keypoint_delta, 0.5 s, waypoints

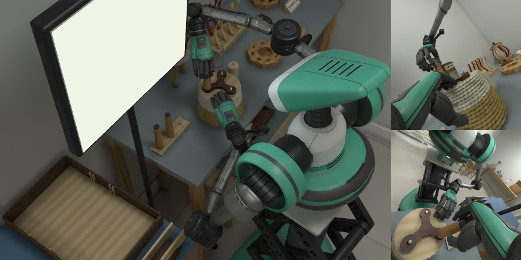R -11 1262 1277, 0 100 -1, 21 -1 -98, 36, tips 15 22 124, 21 72 125, 4 73 125, -13 73 122, -28 75 109. L 54 1391 1206, -17 65 74, 23 76 -61, 78, tips 15 0 124, 21 -93 126, 4 -93 125, -13 -94 121, -28 -95 107. Base. Camera 1506, -3 78 62, 100 4 0

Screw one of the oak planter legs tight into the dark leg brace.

R498500501492500502511500498t500500500i500500500m500500500r500500500l500500500 L498504501499492504505516489t500500501i500501500m500513499r500500500
